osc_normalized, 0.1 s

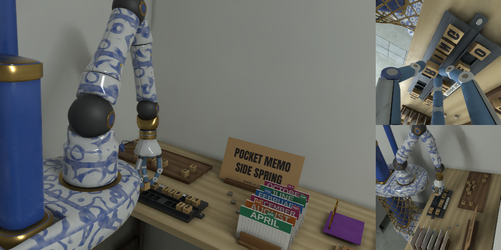R 333 6 61, -11 -17 -98, 99 -3 -11, 21, tips 0 -36 147, 9 4 147, -9 4 146. Base. Camera -536 -602 611, 84 46 -30, 51 -86 10

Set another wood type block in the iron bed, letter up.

[0.005, 0.001, -0.008, 0.000, 0.000, 0.026, 0.92, 0.000, 0.000, 0.000, 0.000, 0.000, 0.000, 0.000, 0.000, 0.000, 0.000, 0.000, 0.000]
